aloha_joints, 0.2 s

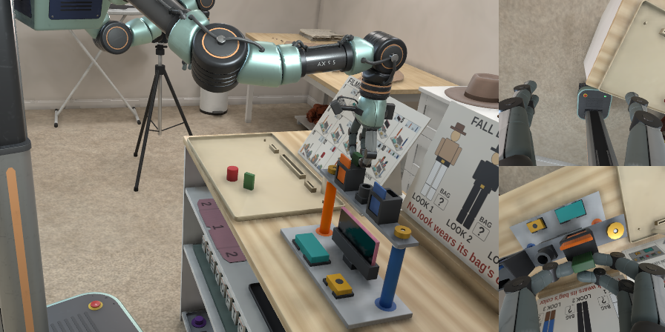R joints 24 55 64 51 -98 -76, 461 -632 227, 1 3 -100, 58 82 2, 12, tips 0 -18 130, 12 21 131, -12 0 128. L joints 32 -8 83 -7 -115 91, 566 182 217, 0 0 -100, 0 -100 0, 126, tips 0 75 145, 12 -74 147, -12 -74 147. Torso joints 846. Base. Camera -344 -1259 643, 57 71 -41, 80 -60 8
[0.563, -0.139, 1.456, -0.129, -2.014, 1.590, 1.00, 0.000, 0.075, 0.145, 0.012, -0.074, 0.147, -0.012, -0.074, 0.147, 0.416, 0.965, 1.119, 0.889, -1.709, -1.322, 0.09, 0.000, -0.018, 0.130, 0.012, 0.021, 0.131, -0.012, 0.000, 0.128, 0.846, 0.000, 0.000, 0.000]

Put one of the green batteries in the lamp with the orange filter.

[0.564, -0.140, 1.456, -0.129, -2.013, 1.590, 1.00, 0.000, 0.075, 0.145, 0.012, -0.074, 0.147, -0.012, -0.074, 0.147, 0.415, 0.959, 1.111, 0.883, -1.701, -1.326, 0.00, 0.000, -0.011, 0.127, 0.012, 0.011, 0.127, -0.012, 0.000, 0.128, 0.846, 0.000, 0.000, 0.000]
